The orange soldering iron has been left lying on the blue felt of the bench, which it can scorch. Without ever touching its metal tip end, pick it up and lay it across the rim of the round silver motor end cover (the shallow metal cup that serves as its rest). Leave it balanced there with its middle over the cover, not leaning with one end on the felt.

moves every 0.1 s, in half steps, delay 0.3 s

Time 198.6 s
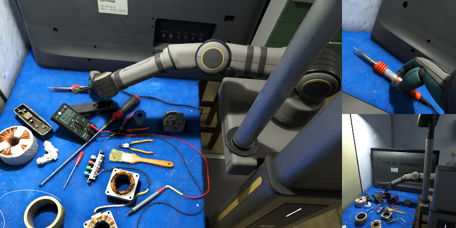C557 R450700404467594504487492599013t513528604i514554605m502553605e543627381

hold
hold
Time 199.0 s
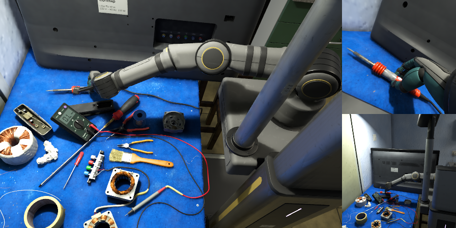C557 R450700404467594504488492599013t513528604i517553605m503553606e543627381

R505476502500496500500
R510450503499492498500
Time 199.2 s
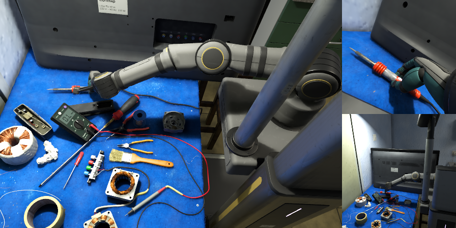C557 R450700404467594504488492599013t513528604i517553605m503553606e543627381

R515416505497488499500e517412553
R520396503497484497500
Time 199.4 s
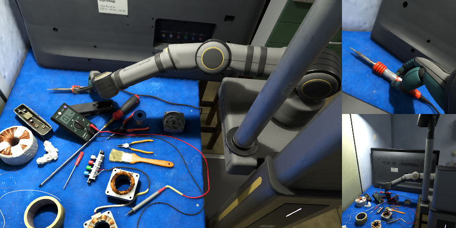C557 R450700404467594504487492599013t513528604i517553605m503552606e543626382

R533388498497480497500
R550394492497476497500
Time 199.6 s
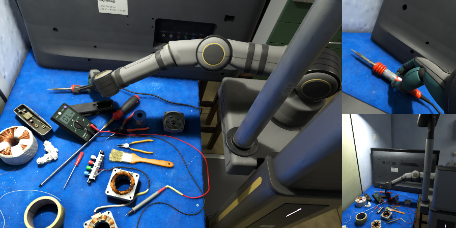C557 R450695405467594503485492598013t513527604i517553605m503552606e544618386

R575418479497474497500
R599446468497472497500
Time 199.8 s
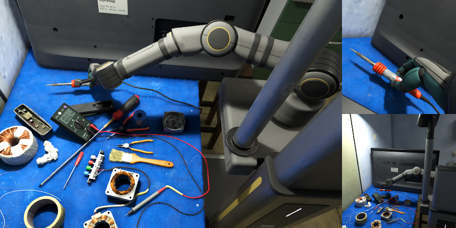C557 R452686405467594500480493598013t513527604i517553605m503552606e547609391

R615474458498470494500
R621494453498470494500e571416519
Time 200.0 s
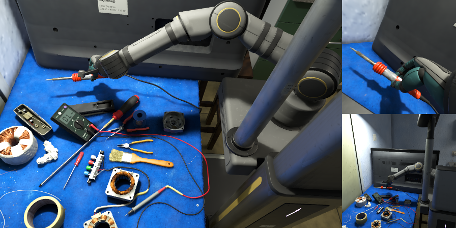C557 R456677404468595497473494596013t513527604i517553605m503552606e552598395

R621506453495466493500t503532483i500478490m501486493e568430516
R618510455493462494500e567440514
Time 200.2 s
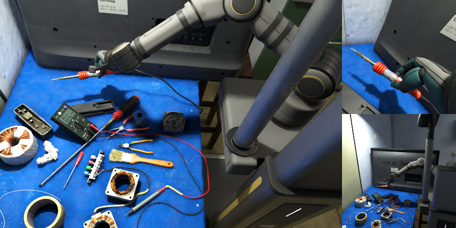C557 R465673400469595494465494593013t513527604i517553605m503552606e559589397

R608514458493458492500
R599516462492456490500
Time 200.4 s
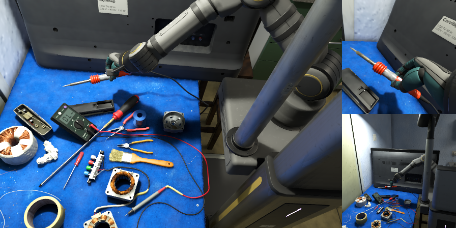C557 R475673396471595491456495590013t513527604i517553605m503552606e565582398

R589516465490456489500
R582516468490456489500
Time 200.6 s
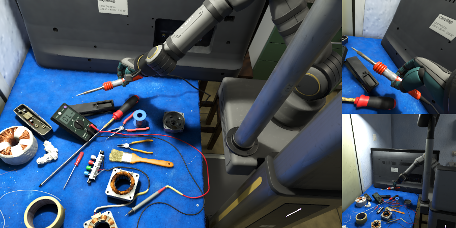C557 R485674392473595486446497584013t513527604i515553605m502552606e570577399

R576518470488456490500t502532484i501477490
R573518471488456491500
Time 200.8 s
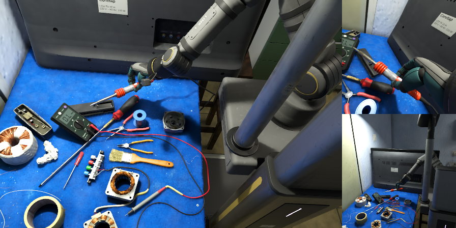C557 R494675388478596481435501576013t513527604i515553605m502552605e575574400

R573520473490458491500
R573522473490458491500
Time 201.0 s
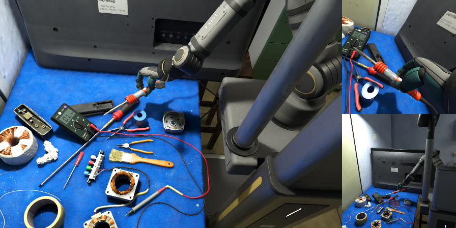C557 R501677385484596475426505567013t513527604i515553605m502552605e579572401

R573530473490462491500t504533483i496481491
R569536474491468493500
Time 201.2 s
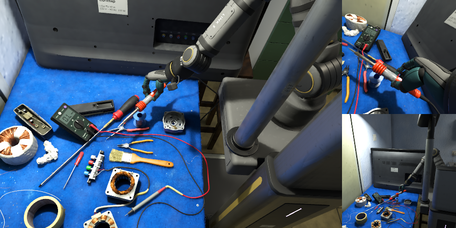C557 R507679383490595471418509557013t511527604i521552605m503553606e583572403

R558536479494478496500
R545532483497486497500t508533483
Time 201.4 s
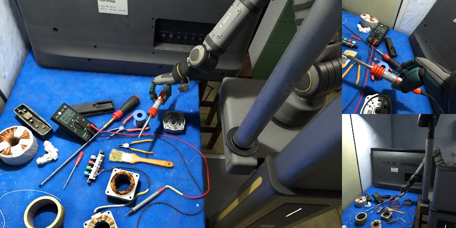C557 R514681380497594467412513546013t510527604i521551605m503553606e585573406

R530524489497492499500
R519516495
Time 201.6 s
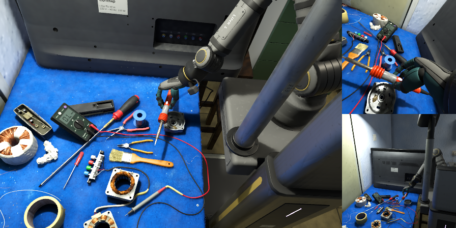C557 R518683378501594465409515539012t509527604i522550604m503553606e586574408

hold
R506502500
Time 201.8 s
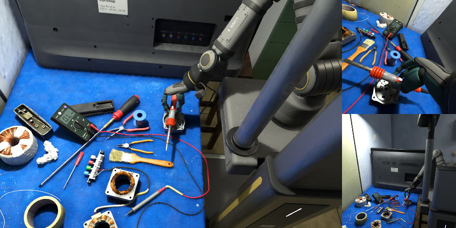C557 R523687376504593464407516533012t509527604i522550604m503553606e588578413

Rt509533483i495481491m501484492
hold
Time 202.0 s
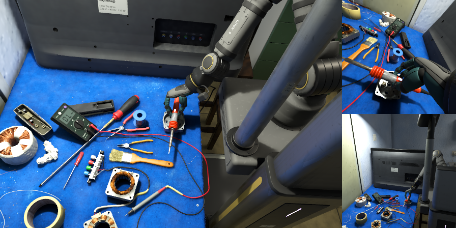C557 R525689375504593464407517532012t509527604i522550604m503553606e589580414

hold
hold
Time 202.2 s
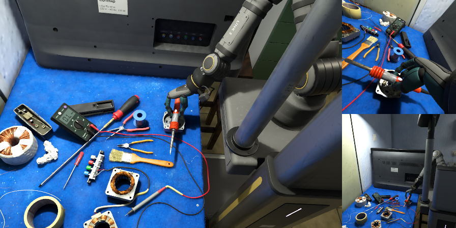C557 R525689375504593464407517532013t509527604i522550604m503553606e589580414

Rm502487493
hold
